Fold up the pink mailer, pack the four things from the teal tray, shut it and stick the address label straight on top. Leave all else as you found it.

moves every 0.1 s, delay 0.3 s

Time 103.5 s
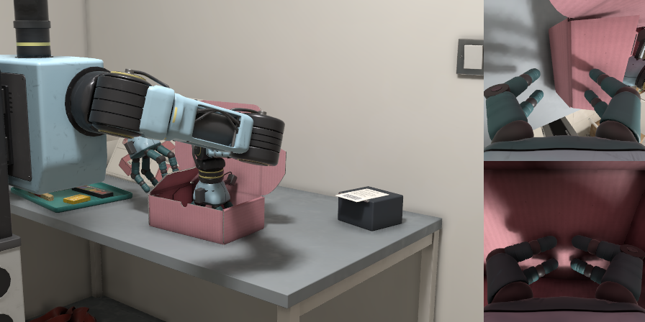C512 R482624631501600509581504442017t519483609i519517610m481516608r481483609e507554556 L449599656546587481566452442067t519542628i519459627m481459626r481539626e348556665

L512514491508498510500t500495497i500509495m500508495r500489494
L513517490510498512500t500503500i500499500m500499500r500499499
L514523490512498515500t500507502i500493503m500493503r500506502
Rm500512511 L512526492513497517500t500508502i500492503m500493503r500508503
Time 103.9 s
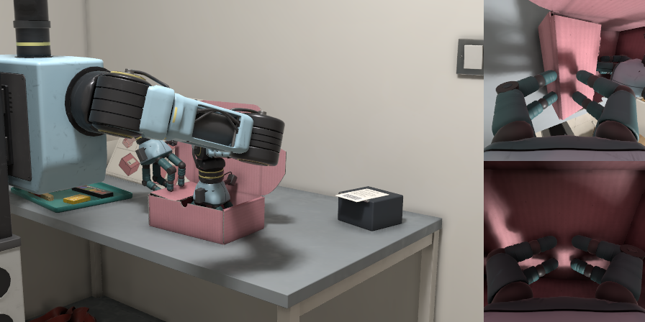C512 R482624631501600509581504442017t519483609i519517610m481516608r481483609e507554556 L455602652540590485570460441025t519523623i519482621m481482621r481520622e357558666

L507525496511497515500t500504501i500497501m500498501r500506502
Rm500511511 L502521500509498511500i500503500m500504500r500500501
Rm500511511 L499517501506499508500t500498500i500506499m500507499r500497500
L498513501504499505500t500497498i500507497m500508497r500495498
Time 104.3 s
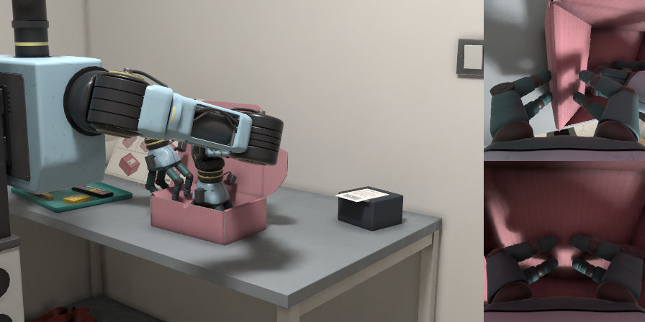C512 R482624630501600509581504442017t519483609i519517610m481519609r481483609e508554555 L457608650525597497576478439038t519529624i519474623m481474623r481523622e369560665

L498512502503500503500t500497497i500507496m500508496r500495497
Rm500511511 L498511502502500503500
L498511502502500503500t500498498i500506497m500507497r500495497
L498510502t500497497i500506496m500507496r500495496
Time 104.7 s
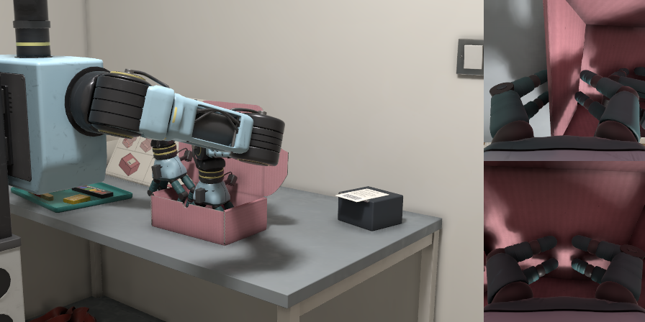C512 R482624630501600509581504442017t519483609i519517610m481517609r481483609e508554555 L457614650515599506579492439037t519528624i519475623m481474623r481523623e375560664

Rm500510511 L497508502502500502500t500497497i500506496m500507496r500495496
L497507502t500497497i500506495m500507495r500496496
L497506502501500502500t500489484i500512481m500513481r500488481
L497506502501499502500t500487483i500514480m500515480r500485480
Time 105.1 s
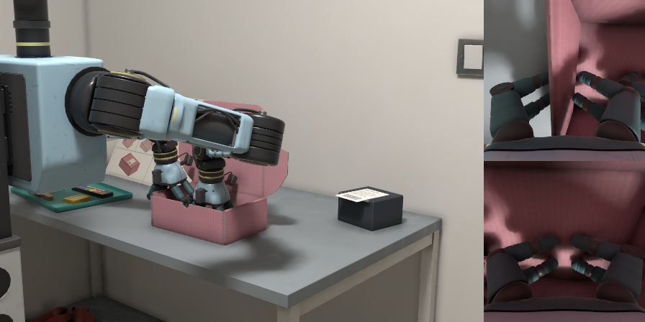C512 R482624630501600509581504442017t519483609i519517610m481517609r481483609e508554555 L457617651512599509580496440029t519525620i519480619m481479619r481519619e376561664

Rm500510511 L497504502r500485482
L497500502501500501500t500499501i500504498m500505498r500495498
L496498501t500495499i500509497m500509496r500491496
L496498502t500491496i500514492m500515491r500485491
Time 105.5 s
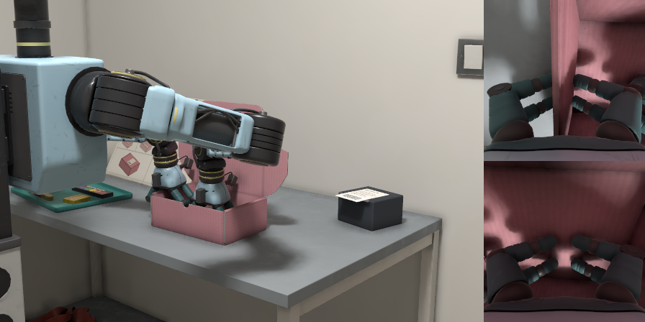C512 R482624630501600508581504442017t519483609i519517610m481517608r481483609e508554555 L456619652510599510580498440014t519515608i519485609m481484610r481516610e376562663

L496499503500500501500t500489492i500517487m500518486r500482485
L496499503i500515488m500516487r500483486
Rr500500499 L496499500497500503500t500492493i500513490m500513489r500485487
L496499498495500505500t500493494i500510492m500511491
